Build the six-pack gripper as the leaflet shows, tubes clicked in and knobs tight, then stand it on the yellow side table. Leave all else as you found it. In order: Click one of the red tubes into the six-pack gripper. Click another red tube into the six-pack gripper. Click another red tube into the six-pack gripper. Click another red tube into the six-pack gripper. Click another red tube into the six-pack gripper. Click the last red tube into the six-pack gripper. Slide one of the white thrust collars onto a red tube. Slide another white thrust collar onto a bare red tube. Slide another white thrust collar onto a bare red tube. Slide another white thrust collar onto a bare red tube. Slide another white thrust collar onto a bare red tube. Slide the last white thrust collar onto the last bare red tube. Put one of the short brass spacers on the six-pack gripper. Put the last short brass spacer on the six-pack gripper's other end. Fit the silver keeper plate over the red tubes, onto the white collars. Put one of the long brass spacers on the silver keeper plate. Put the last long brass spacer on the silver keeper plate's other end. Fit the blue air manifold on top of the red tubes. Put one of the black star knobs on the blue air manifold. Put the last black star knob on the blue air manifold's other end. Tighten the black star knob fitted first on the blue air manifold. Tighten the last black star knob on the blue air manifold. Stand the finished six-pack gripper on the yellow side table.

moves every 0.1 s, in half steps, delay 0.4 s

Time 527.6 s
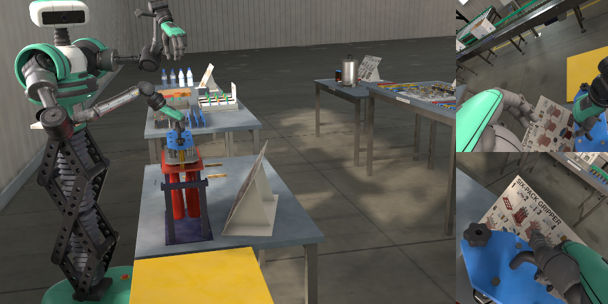C517 R439607680491599512597506522000t554600578i522549569m505549562r488547562l471545572e345579633 L442533704499600500436500576046t515484624i524423625m506422625r490460566l478460559e404540783

hold
hold
hold
hold
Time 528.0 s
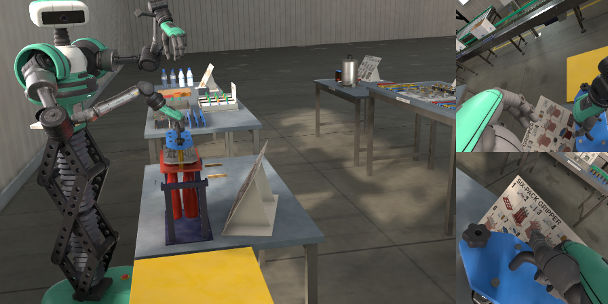C517 R439607680491599512597506522000t554600578i522549569m505549562r488547562l471545572e345579633 L442533704500600500436500576046t515484624i524423625m506422625r490460566l478460559e404540783

hold
hold
hold
R497462501
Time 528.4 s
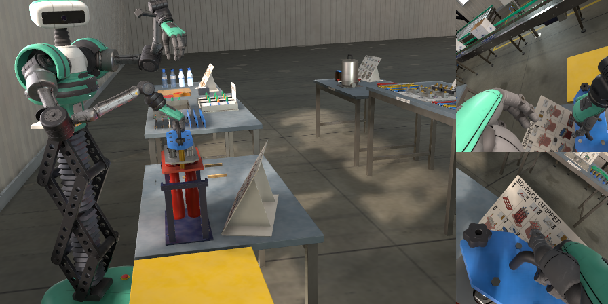C517 R439607680491599512597506522000t554600578i522549569m505549562r488547562l471545572e345579633 L442533704499600500435500576046t515484624i524423625m506422625r490460566l478460559e404540783

hold
B496499500
B487496500
B474492500
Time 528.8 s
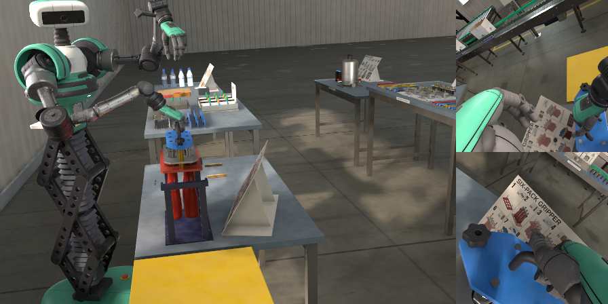C517 R439607680491599512597506522000t554600578i522548569m505549562r488547562l471545572e345579633 L442533704500600500436500576046t515484624i524423625m506422625r490460566l478460559e404540783

L477490503499500497500 B462488500
Rl500500497 B452485500
B446483500
B444482500
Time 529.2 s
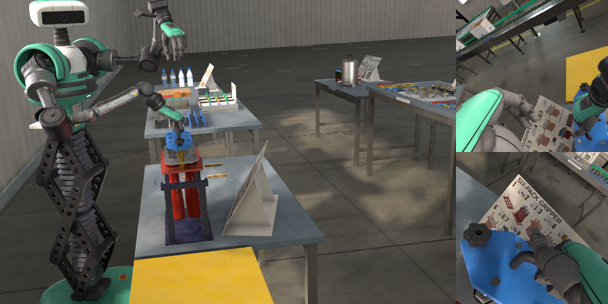C517 R436608680490599512597507522000t554600578i522547571m505547563r488545563l471545574e340579632 L440534704499600500435499576046t515484624i524423625m506422625r490460566l478460559e399540782

Rr500502496l500500497 B445482500
B450484500
Rl500500497 B458487500
Rm500503495r500503496 L499498508 B469490501
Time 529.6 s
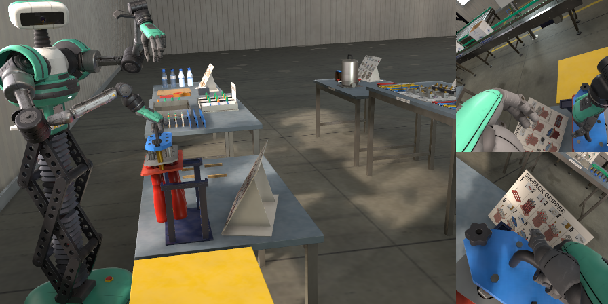C517 R416607676491599512597506522000t554600578i522546572m505546564r488545563l471544573e325579630 L419533700500600500436500576046t515484624i524423625m506422625r490460566l478460559e384540780

Rl499500497 B482494501
Ri500502494 B493495500
Rr499502497l499500497 B497489500
B495477500
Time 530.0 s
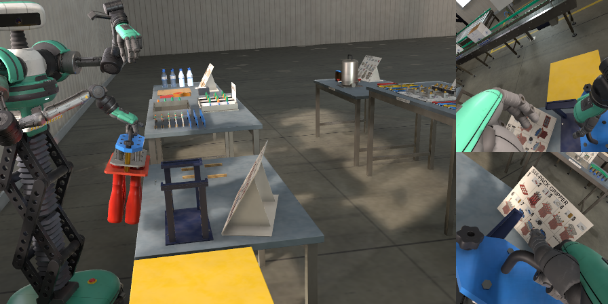C517 R393607673492599512597505522000t554600578i522546571m505546562r488544562l473544572e301579626 L396533697500600500435501576046t515484624i524423625m506422625r490460566l478460559e360540776

B493468501
Rr500502496 B492463500
Rm500503495l497500495 B493464500
B494469499
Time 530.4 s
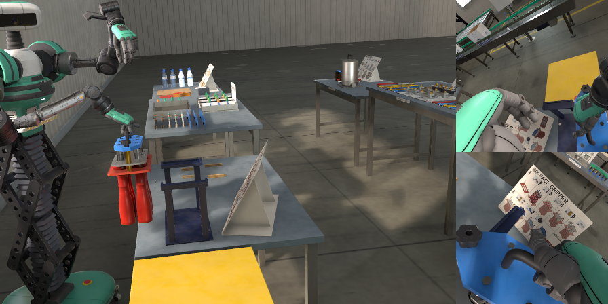C517 R393608671491599512597506522000t554600578i522545571m505546562r488544561l474543573e298579622 L397534695499600499435500576046t515484624i524423625m506422625r490460566l478460559e357540772

Rr500503496 B496480500
Rr500503497l497500496 B499490501
Rr500502497 B504489501
Rm501503496 B510478501
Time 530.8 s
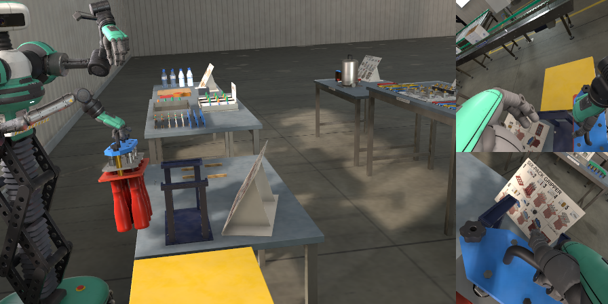C517 R386607654492599512597506522000t554600578i522545572m505545561r488543559l474541572e293579609 L388533678500600500435500576046t515484624i524423625m506422625r490460566l478460559e352540759

Ri501503494l498500496 B515463500
B519451500
Ri500502496m500503496 B521442499
Ri500502496m500503496 B523438499
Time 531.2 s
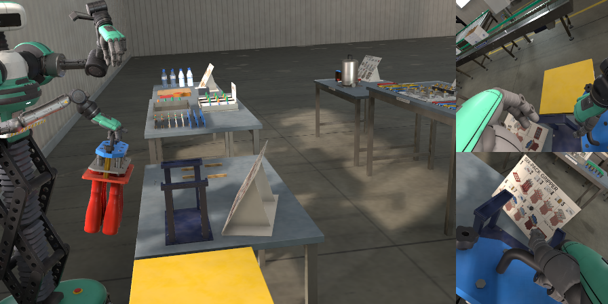C517 R386607653492599511597505522000t554600578i522545570m505545560r488542558l474540571e292579605 L389533677500600499435501576046t515484624i524423625m506422625r490460566l478460559e352540756

Rr500503496 B523440499
Rl498500496 B521445500
Rr500503497l498500497 B517454501
Rl498500497 B513465501
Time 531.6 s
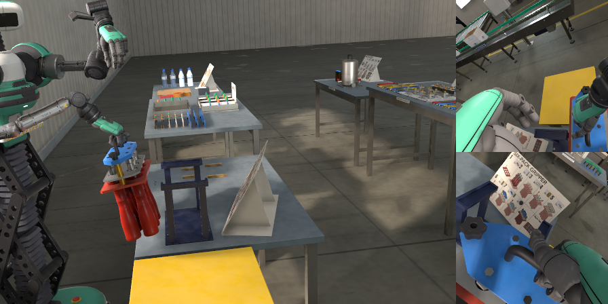C517 R393608626491599513597506522000t554600578i522545571m505545562r488542559l475539570e298579580 L396534650500600500435500576046t515484624i524423625m506422625r490460566l478460559e357540731

Rm500504496 B508480501
Ri500503495m500504496r500503497 B505492500
Ri500502495l497501496 B506496500
B511494500
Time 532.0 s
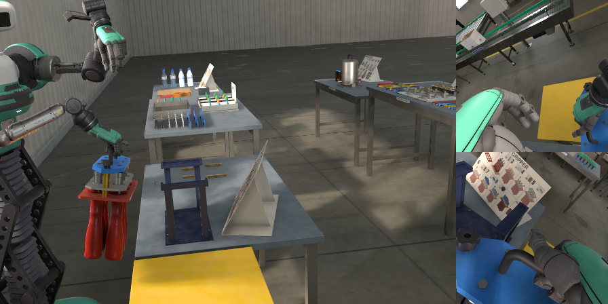C517 R396607606492599512597505522000t554600578i522543569m505544559r488542557l475538569e302579560 L399533630500600500435500576046t515484624i524423625m506422625r490460566l478460559e361540711

Rr500503497l498500496 B517491500
B522489500
B527486499
Ri500503495m500504496r500503497 B532484500
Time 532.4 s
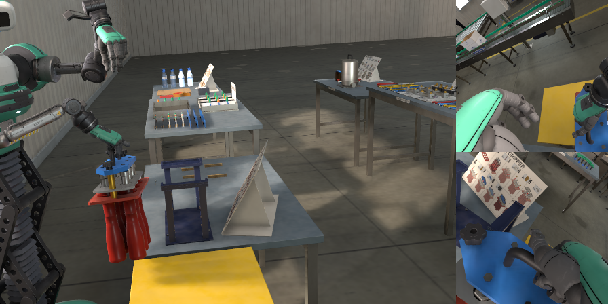C517 R399607605492599511597505522000t554600578i522543570m505544559r488541556l474538568e305579557 L401533629500600499435500576046t515484624i524423625m506422625r490460566l478460559e364540707

Rl497501496 B536482500
Rr500503497l497501496 B539481501
Ri501503494m500504496 B540480500
B541480500
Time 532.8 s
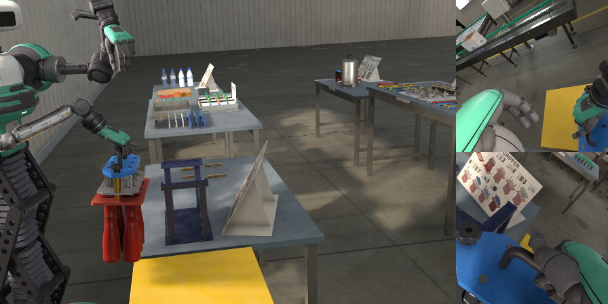C517 R407607597492599513597505522000t554600578i522542568m505544558r488541556l475536567e314579550 L411533621500600500435500576046t515484624i524423625m506422625r490460566l478460559e373540700

Rr500503497l498501496 B540480500
B539480500
Ri500503494 B535481500
Rr499503496 B532483500
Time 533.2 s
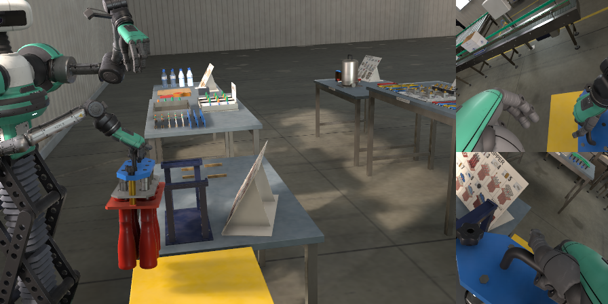C517 R423607587492599512597505522000t554600578i522542567m505543558r488540556l475536567e328579540 L426533611500600500435500576046t515484624i524423625m506422625r490460566l478460559e388540690

Rl498501496 B527486500
Rm500504496 B523489500
Rm500504496r500503497 B517492500
Rl497501496 B511495500
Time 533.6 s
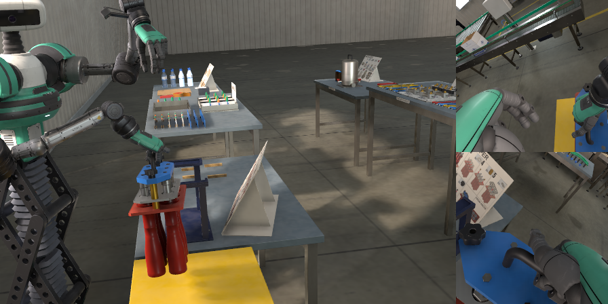C517 R436608577491599512597506522000t554600578i522541568m505543557r488540554l475535565e342579530 L439534601499600500435500576046t515484624i524423625m506422625r490460566l478460559e401540681

Rm500504496
Rr500503496
Rl498501496
hold
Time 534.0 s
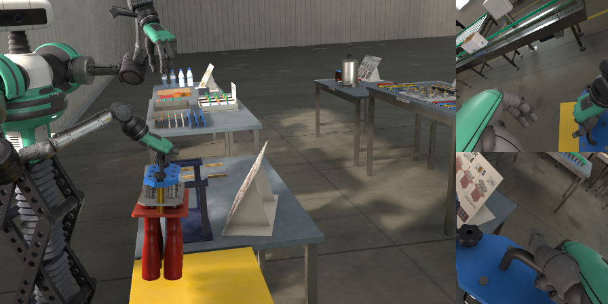C517 R443608573492599512597505522000t554600578i522541566m505542557r488540554l475534565e348579526 L446534597500600500435500576046t515484624i524423625m506422625r490460566l478460559e407540676

Ri500500496
Rr500501498
Rl498501495
Ri501504494m501505496r499504496
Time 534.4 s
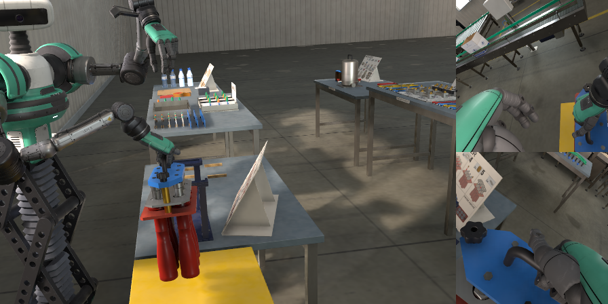C517 R442607573492599512597505522000t554600578i522545565m505545555r488542552l474536562e348579526 L445533597500600500435500576046t515484624i524423625m506422625r490460566l478460559e408540676

hold
hold
R493496506500500500500
R494496504r500504496l498501496
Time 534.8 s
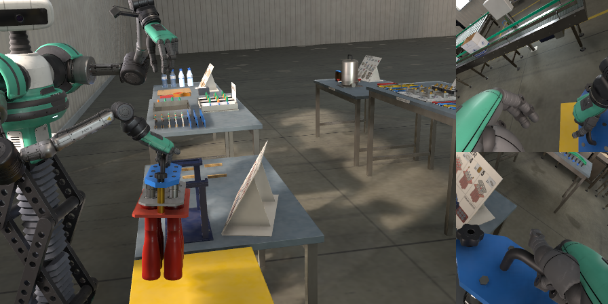C517 R442607573492599512597505522000t554600578i522544564m505545555r488542552l474535562e348579525 L446533597500600500435500576046t515484624i524423625m506422625r490460566l478460559e408540676

Rl498501496
R494490504499500497500i500503493
hold
R492474503497500497500l498502495
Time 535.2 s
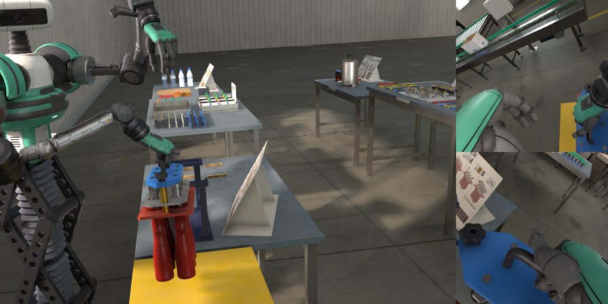C517 R441612574489598514597507522000t554600578i522541566m505542557r488539552l475533563e347580526 L446533597500600500435500576046t515484624i524423625m506422625r490460566l478460559e408540676

hold
Rr500502498
R497494503500500500500l498501496
hold
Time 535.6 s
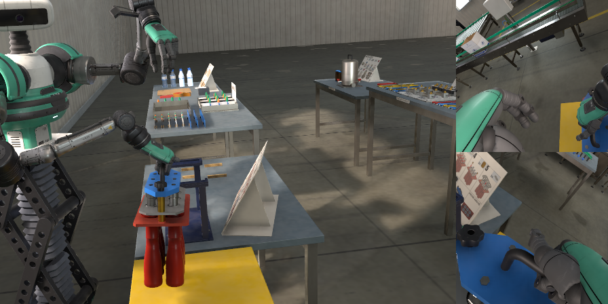C517 R441614574488598515597508522000t554600578i522542564m505544554r488541550l474534560e347581526 L445533597500600500435500576046t515484624i524423625m506422625r490460566l478460559e408540676

R493490506500500500500
hold
R491490505r500503497
Rl498501496
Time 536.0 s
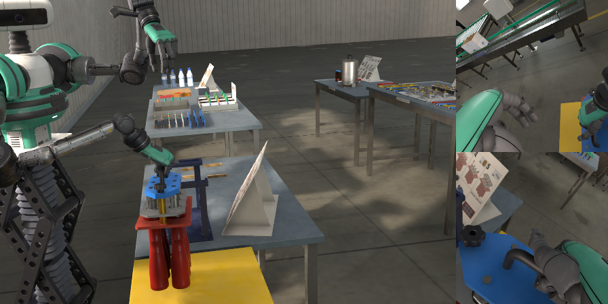C517 R441616574487598516597509523000t554600578i522541565m505542555r488539551l475532560e346581526 L446533597500600500435500576046t515484624i524423625m506422625r490460566l478460559e408540676

R494490504499500497500
Rr499503496
R497480503498500495500i501504493
R492496503500500500500
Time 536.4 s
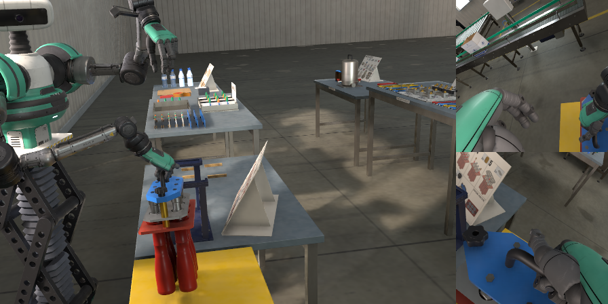C517 R440619574484597518597512523000t554600578i522541566m506543555r488540550l475532559e346582527 L446533597500600500435500576046t515484624i524423625m506422625r490460566l478460559e408540676

R492490503
hold
Rl499500498
Rr500501497
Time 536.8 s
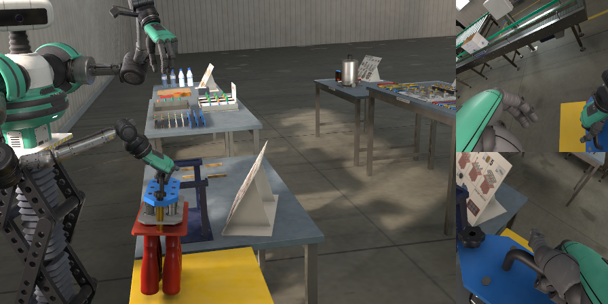C517 R439621574483597520596512523000t554600578i522540565m506542555r488539550l475531559e346583527 L445533597500600500435500576046t515484624i524423625m506422625r490460566l478460559e408540676

hold
R497472501
R495486502499500493500
R494502504501500494500i500500496
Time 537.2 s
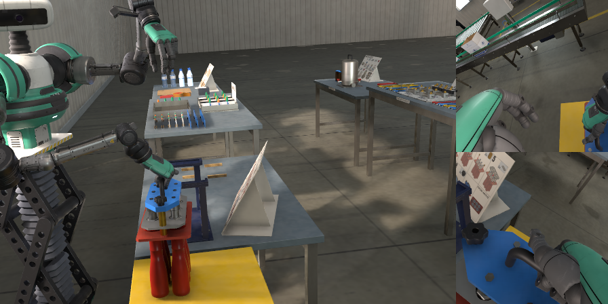C517 R439623575481596521596514523000t554600578i523544562m505545554r487542549l474533557e346583528 L446534597500600500435500576046t515484624i524423625m506422625r490460566l478460559e408540676

R493516506502502496500l499500498
R491530509503502499500
R491544511502500501500i500501497r500502499l499500498
R488554512503498503500i500501497
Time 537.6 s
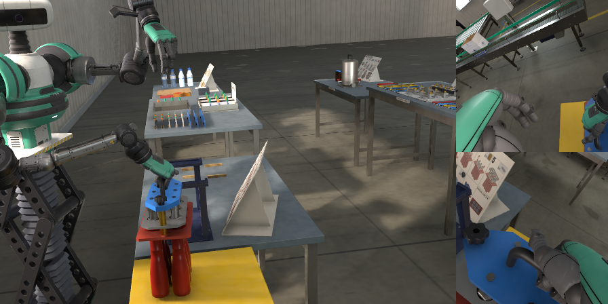C517 R439624575484596523597511523000t554600578i523544561m506545553r487542547l473533556e345584528 L445533597500600500435500576046t515484624i524423625m506422625r490460566l478460559e408540676

R485560513
R482566512497498507500t501499501i500501498l500500498
R479574513t504498502
R478584514t507497503
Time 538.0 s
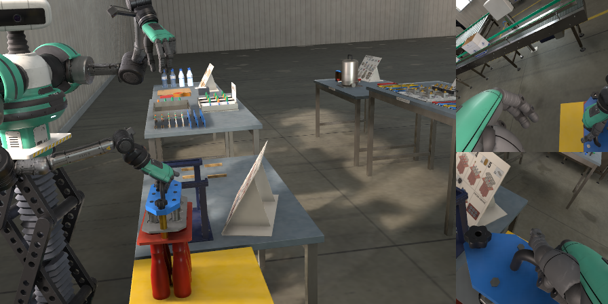C517 R440626575487595527597507521000t554600577i523543559m506544552r488541546l473533554e343585528 L444533597500600500435501576046t515484624i524423625m506422625r490460566l478460559e408540676

R476594514t509496503i500502499l500500498
R507504499501500503500t507496503
R506502501500500504500
Rl500501499
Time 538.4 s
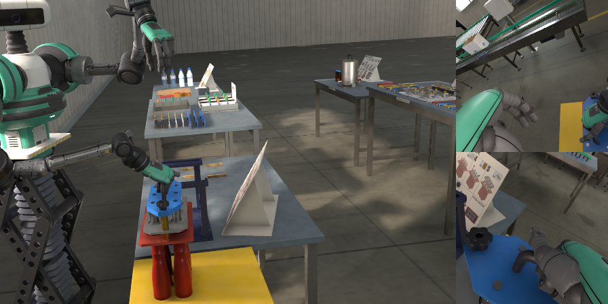C517 R440627575491596527598503521000t557600576i523544557m506543551r487541546l472533552e342586529 L443532598501600499435501576046t515484624i524423625m506422625r490460566l478460559e408540676

Rt498500501i500502499l500501499 L502498501
Rt496502500l500501499
Rl500501499
R496514500t497501499i500500499m499501499r500500501l500500501
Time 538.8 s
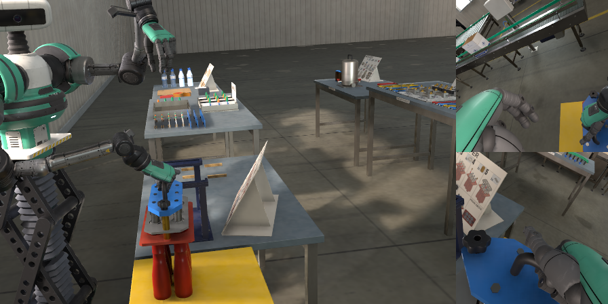C517 R442626575493596528598501521000t564597579i523545556m506544552r487542546l472533550e342586528 L445533598500600499435500576046t515484624i524423625m506422625r490460566l478460559e407540676

R498514499t500499500i500500516m499498518r501497518l500502516
R496514498t503498500i500515539m499511543r501507542l499516534
R494518499t505498501i500534546m500536556r499536556l496532538
R492518499i501543534m499543542r498541542l496529525
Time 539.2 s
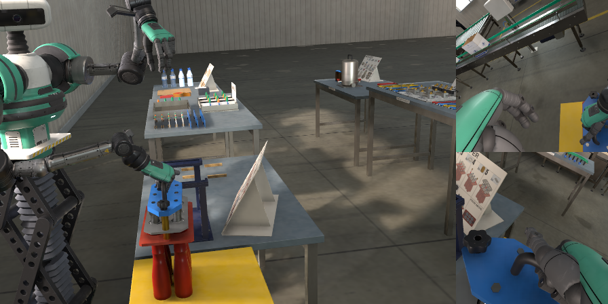C517 R441626575493596528598501521000t560598579i523545556m506544552r487541546l472535550e342586528 L443533597500600499435501576046t515484624i524423625m506422625r490460566l478460559e407540676

R488518497i501524510m499533521l497520510
R487530499i501509502m500519507r499520507l499509502
Rm500517505r499514504
R494534499m500512504r500508504
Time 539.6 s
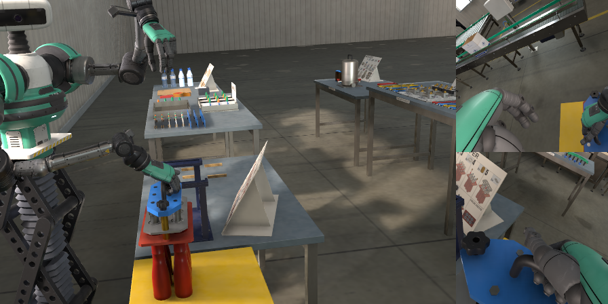C517 R442625575493596528598501521000t563596580i522563599m505557598r488553594l471554587e342586528 L444533598500600499435501576046t515484624i524423625m506422625r490460566l478460559e408540676

Rm500513505r499509504
hold
Rm500510506r499508505
Rm500510506r499509505
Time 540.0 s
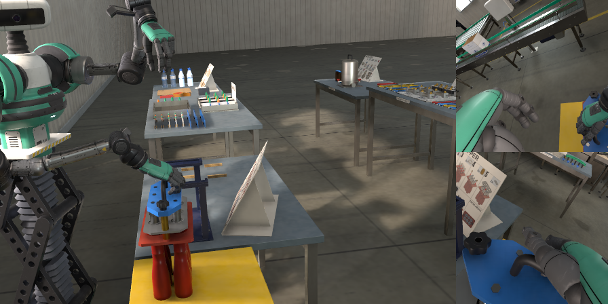C517 R441625575495596527598499521000t564596580i523581605m505582608r487576603l469568591e341586527 L443533598500600499435501576046t515484624i524423625m506422625r490460566l478460559e408540676

hold
Rm499510506r499509505
hold
Rm499509506
Rm499509506r499509504
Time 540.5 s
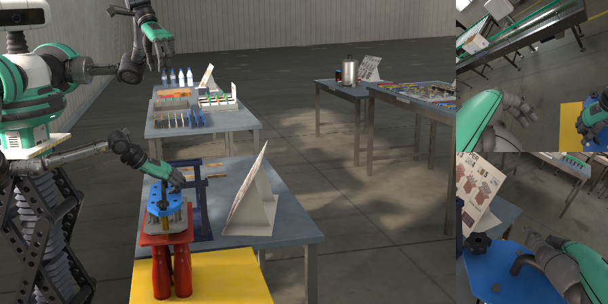C517 R440624575496596527598499520000t564596580i523581605m505585610r487577605l469569591e341586527 L443532598501600499435501576046t515484624i524423625m506422625r490460566l478460559e408540676

R502530501r499510504
R507522503
R514512504
R515500505
R515470506m500505503
R509434504m500499500r501498499
R489408500m500493496r501493497
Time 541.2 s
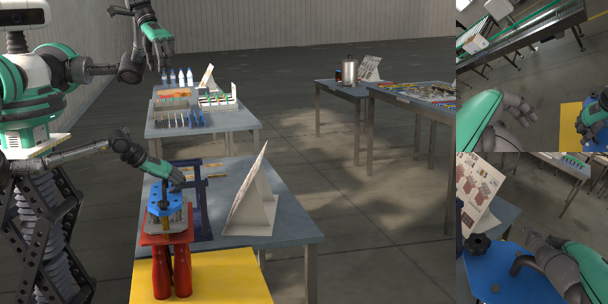C517 R441623575495596527598499520000t564596580i523581605m505586612r486580607l469569591e342585528 L443533598500600499435501576046t515484624i524423625m506422625r490460566l478460559e408540676

R462410492m500492495r501492497
R432426485m500494496
R412444481
R404454480
